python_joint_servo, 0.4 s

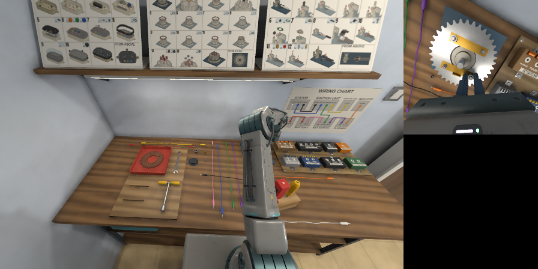R joints -1 61 -44 69 42 65 108, 659 -227 102, -1 0 -100, 47 -88 -1, 12. Torso joints 591. Base. Head 2 41. Camera 7 153 760, 75 3 -66, 4 -100 0
arm.servo_j([-0.024, 1.073, -0.760, 1.206, 0.728, 1.142, 1.882])
arm.gripper.move(0.012)
torso.move(0.591)
base.move(0.000, 0.000, 0.000)
head.move(0.040, 0.719)

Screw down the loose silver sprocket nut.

arm.servo_j([-0.068, 1.112, -0.863, 1.207, 0.824, 1.174, 2.334])
arm.gripper.move(0.000)
